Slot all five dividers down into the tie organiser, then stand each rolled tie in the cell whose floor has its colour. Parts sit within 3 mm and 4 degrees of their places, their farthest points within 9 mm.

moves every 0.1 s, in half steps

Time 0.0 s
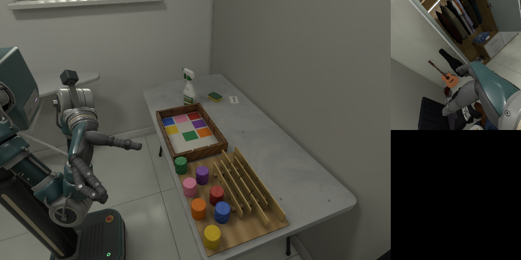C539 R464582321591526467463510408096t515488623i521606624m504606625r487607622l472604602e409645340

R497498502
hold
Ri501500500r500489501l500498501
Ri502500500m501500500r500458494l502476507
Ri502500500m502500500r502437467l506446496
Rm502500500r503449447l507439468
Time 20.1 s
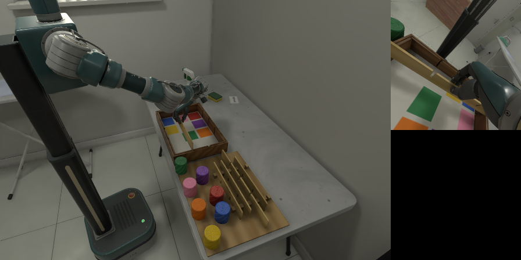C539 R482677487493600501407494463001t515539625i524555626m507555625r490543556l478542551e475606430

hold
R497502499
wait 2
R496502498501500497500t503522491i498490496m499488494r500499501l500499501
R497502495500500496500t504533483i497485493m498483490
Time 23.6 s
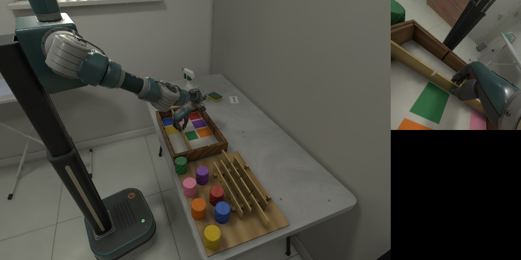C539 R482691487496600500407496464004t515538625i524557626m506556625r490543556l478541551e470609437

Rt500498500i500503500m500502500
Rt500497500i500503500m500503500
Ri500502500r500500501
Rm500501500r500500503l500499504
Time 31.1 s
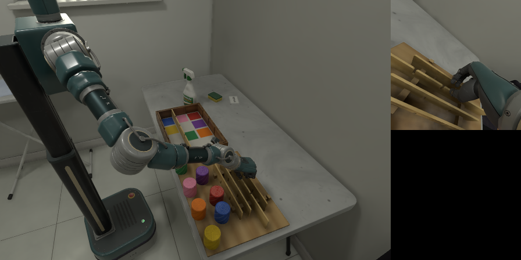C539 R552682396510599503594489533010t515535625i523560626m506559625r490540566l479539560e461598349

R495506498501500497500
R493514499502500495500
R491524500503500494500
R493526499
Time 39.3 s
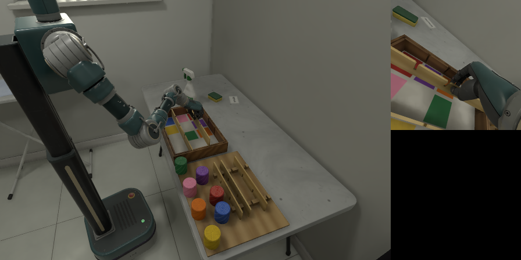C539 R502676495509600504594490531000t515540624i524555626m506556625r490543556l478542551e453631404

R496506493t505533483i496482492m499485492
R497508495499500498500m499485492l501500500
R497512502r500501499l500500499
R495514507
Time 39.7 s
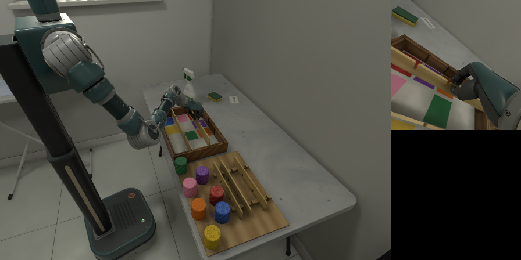C539 R502677495511599504594489531000t515540624i525554625m507555625r490543557l478542552e453632404

R493518508
R494520506
R495518498
R497514495
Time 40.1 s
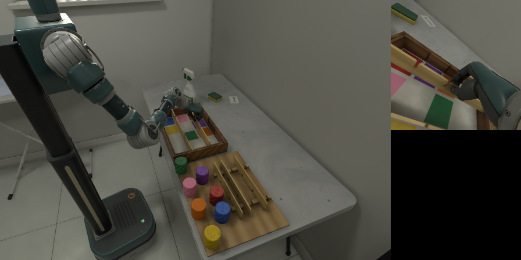C539 R502680495511599503594489531000t515540624i525554625m507555625r490543556l478542551e452632405

R497516495
R496520498
R495520503
R492518509
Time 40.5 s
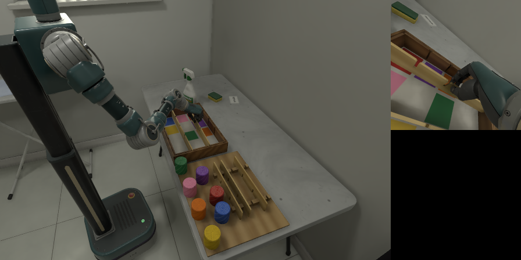C539 R502682495511599504594489531000t515540624i525554625m507555625r490543556l478542551e452632404

R493518511
R492522509
R494522501t507533483
R497524495t505533483
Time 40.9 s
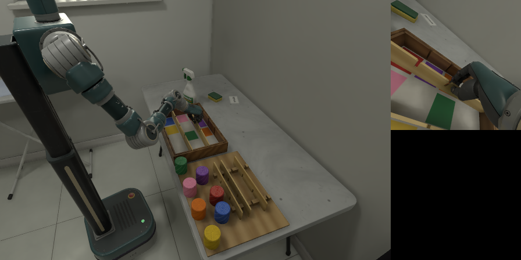C539 R502683495511599504594488531000t514540624i525554625m507555625r490543556l478542551e451633405

R497530495
R498532497
R495524503
R493514508
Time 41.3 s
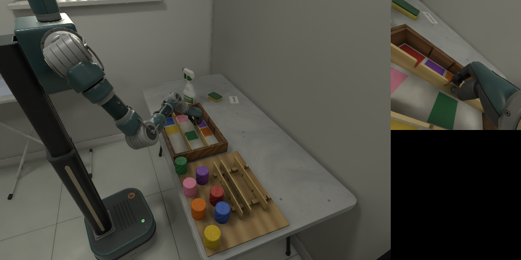C539 R502687495510599504594489531000t515540624i525554626m507555625r490543556l478542551e450633405

R493512508
R492512507
R497516502
R498518497
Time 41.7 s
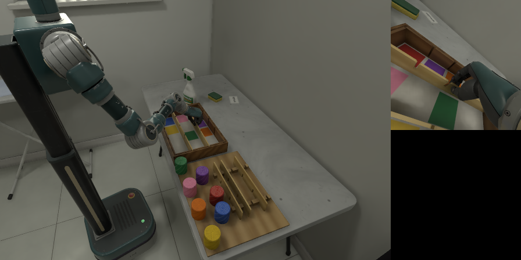C539 R502687495511599504594489531000t514540624i525554625m507555625r490543556l478542551e450633406

R496518498
R497516499
R496514500
hold
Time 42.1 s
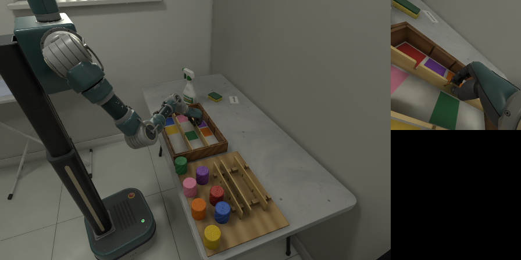C539 R502689495511599504594489531000t514540624i525554626m507555625r490543556l478542551e450633406

hold
R496510498497500499500
hold
R496514498496500500500
R496518500
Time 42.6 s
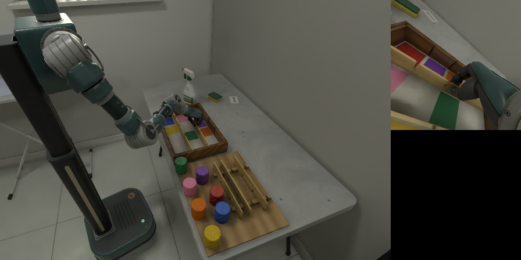C539 R502689495511599503594488531000t515540624i525554626m507555625r490543556l478542551e450634406

R496518500
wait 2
Rt502517493i497491496m498492496
Rt500501500i500499500m500499500
Rt500499500i500501500m500501500
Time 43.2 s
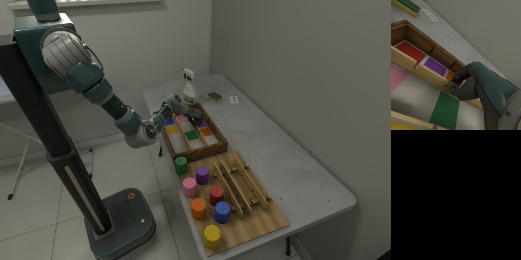C539 R502689495511599502594488531000t514540624i525555626m507555625r490543556l478542551e450634407

Rt500499500i500502500m501501500
Rt500498499i500502499m500502499
Rt501498500i500503500m500502500
Rt501497500i500503500m500503500
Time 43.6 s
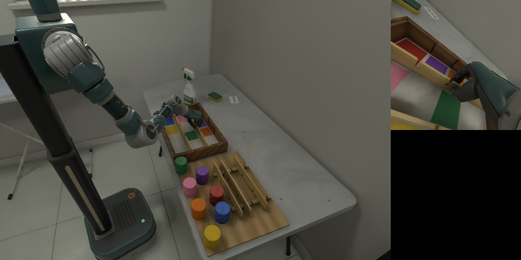C539 R502692495511599502594489531006t514537624i525558625m508558625r490543556l478542551e449634407

Rt500498500
Rt500499500m500501500
Rt500499500m499499500r500500503l500499501
Ri499500500r500498506l501498505
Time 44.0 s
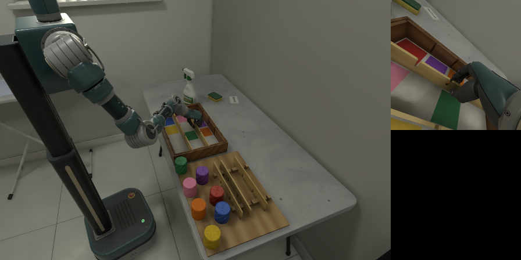C539 R502691495511599502594489531009t515535624i525560626m507559625r490543557l478541551e449634407

Rr500496506l501499504
Rr500498505l500500504
R498498501m500501501r500500503l500499504
R498488501r500501503l501499504
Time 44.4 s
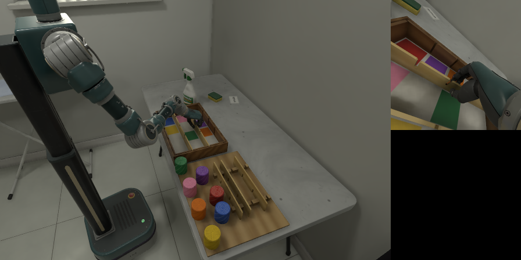C539 R502691495511599502594489531010t515535624i524560626m507559625r490541564l478539557e449634407

R497474499r500500502e510494494
R499450498e516490488
R502430492r500499501e520488482
R516420472e525486467
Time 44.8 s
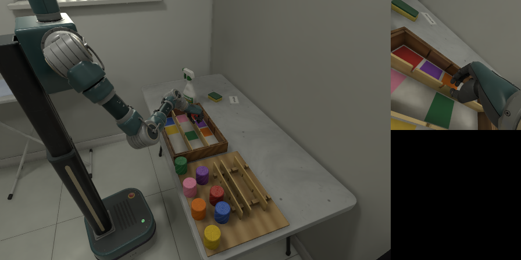C539 R503681494511599502594489531010t515535624i524560626m507560626r490540566l479539559e452632405

R529426449500500500500e529482449
R544444427e528476431
R550462414e525472422
R554480405
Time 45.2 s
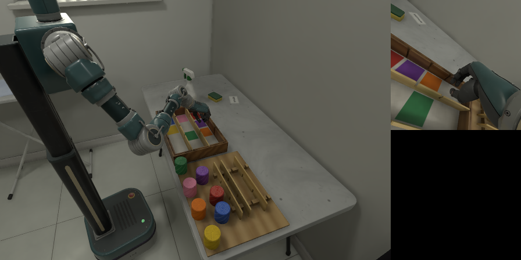C539 R510671481511599502594489531010t515535624i524560626m507560626r490540566l479539559e457628392

R556490404
R558494403500498500500
R558496403
R558496403
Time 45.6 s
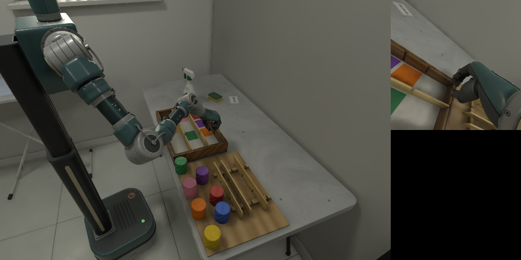C539 R524669459511599502594489532010t515535624i524560626m507560626r490540566l479539559e459621376

R558498403501500502500e511452430
R558498403e511448434
R559498402e509450440
R556500404e506454446
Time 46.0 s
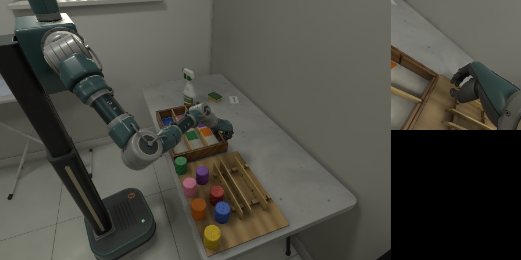C539 R536669440510599503594490532010t515535624i524560626m507560626r490540566l479539559e461612363

R556500404
R557500401502500499500
R555502402
R554504405
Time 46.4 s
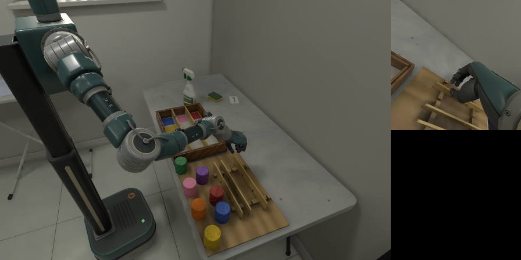C539 R547670420510599504594489532010t515535624i524560626m507560626r490540566l479539559e462603355

R553508410500498500500
R549514417
R544522427
R532534443
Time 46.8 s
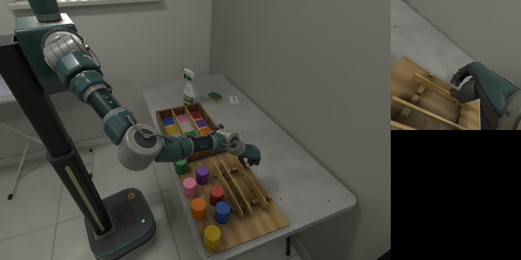C539 R558674404510599504594489533010t515535624i524560626m507560626r490540566l479539559e464598353

R521542460
R509540479
R502530492
R496516500
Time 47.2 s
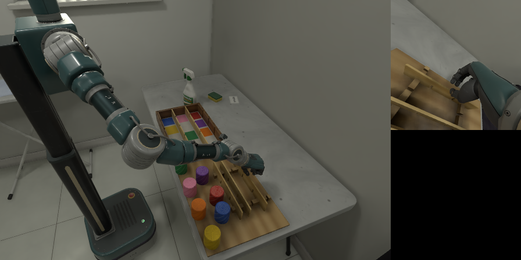C539 R560681400510599504594489533010t515535624i524560626m507560626r490540566l479539559e465601356

hold
R496498500
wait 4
R495498503
hold
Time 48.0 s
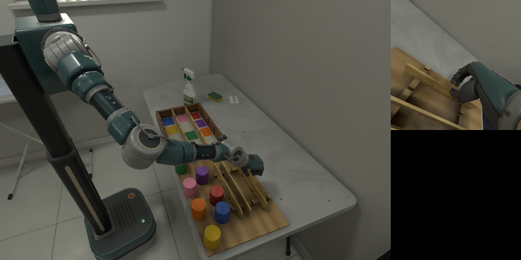C539 R560682400510599504594489533010t515535624i524560626m507560626r490540566l479539559e465601356

hold
hold
R497506502
R497516502
R497526502
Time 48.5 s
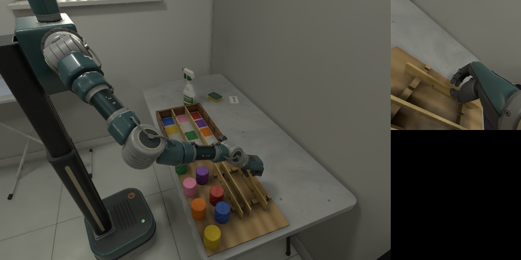C539 R560683400510599504594489533010t515535624i524560626m507560626r490540566l479539559e465602357

R497528502
R497526499
R497518502
R497508502
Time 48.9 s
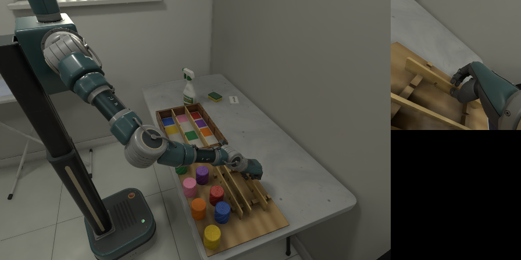C539 R560689400510599504594489533010t515535624i524560626m507560626r490540566l479539559e466605360

hold
hold
hold
R495500503t500503501i500494500m500494500
hold
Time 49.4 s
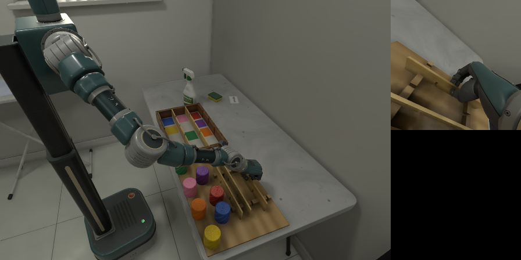C539 R560689400510599504594489533009t515535624i524559626m507559626r490540566l479539559e466605361

R496500500t500504500i500494499m500494499
R496498500t500504500i500495500m500495500
Rt501506498i499497499m499497499
Rt501511496i498495498m499496497r500500497l500500498
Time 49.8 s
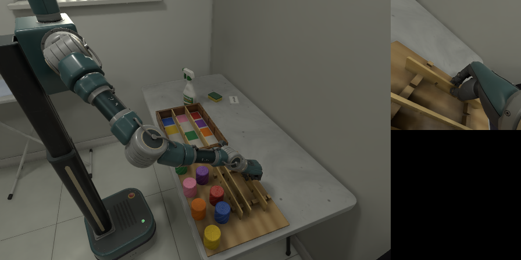C539 R560690400510599504594489533002t515537625i524553627m506554626r490540566l479539559e466605361

Rt502515494i498493496m499494496
Ri499496497r500500497l501500497
R497492502t502514495i499495497m500495498r500500497
R497486502r500500497l501501498
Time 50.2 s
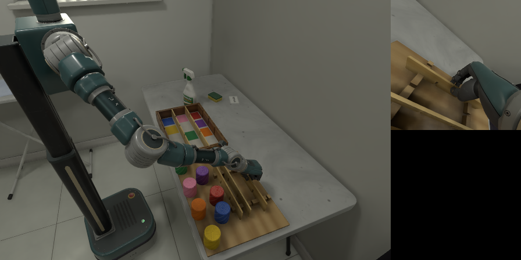C539 R560689400510599504594489533001t515538624i524554626m507554625r491540562l480539556e466605361

R497474502t502512496i498493497r500500497l500500498
R494464501
R496446500m499494497r500500497l500500498
R497432502e505462472
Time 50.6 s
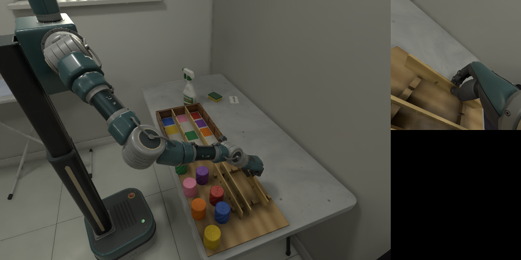C539 R560681400510599504594489533001t515538624i523554625m506554625r491540559l479540554e465602357

R497428502
R497432502r499501499l500501498
R497450502
R498466501
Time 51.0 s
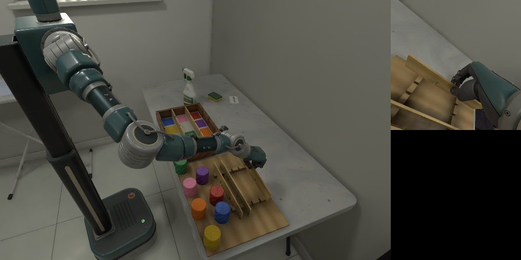C539 R560670400510599503594489533001t515538624i523554625m506554625r490541557l479541552e465595352

R497484502t501512496r500501499l500501499
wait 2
Rr500502499
hold
R495494503500498500500
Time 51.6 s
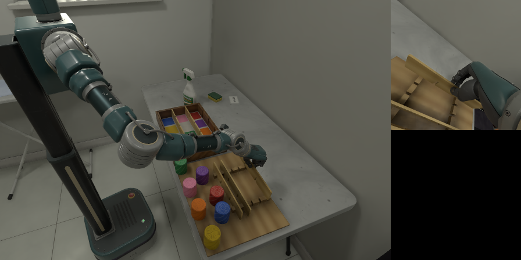C539 R560669400510599504594489533001t514538624i523554625m506554625r490543556l478541551e465594351

R491488508500496500500
R481482520500490500500
R467482535500480500500
R455486551498470501500
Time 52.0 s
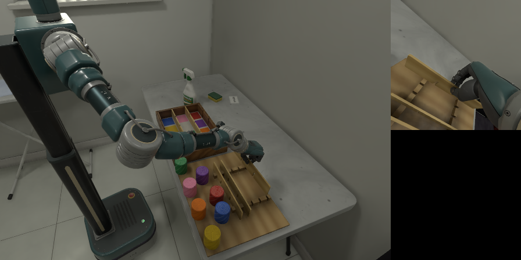C539 R556666405509599504590490542001t514538624i523554625m506554625r490543556l478541551e465592349

R447488560498464501500
R443490567500460500500
R442492568499460498500
R442494568499460498500
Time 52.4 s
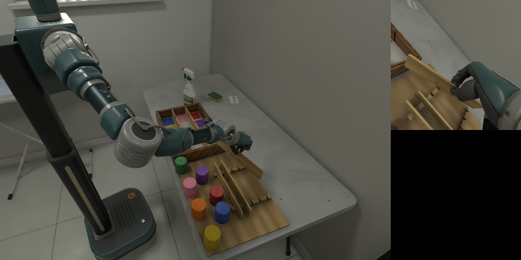C539 R546665418509599505575490565001t514538624i523554625m506554625r490543556l478541551e465590348

R440494569498460501500
R440494569498460501500
R442496568500460500500
R443496569500458500500
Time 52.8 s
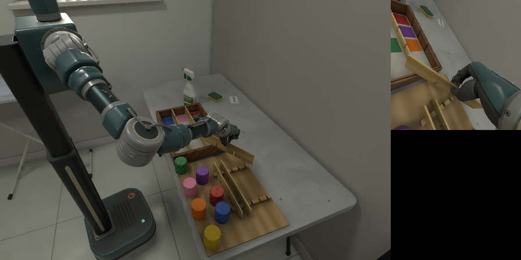C539 R534664431507600507555490583001t514538624i523554625m506554625r490543556l478541551e466591350

R443496569500458500500
R442498568499460498500
R442500568499460498500
R442498568499460498500
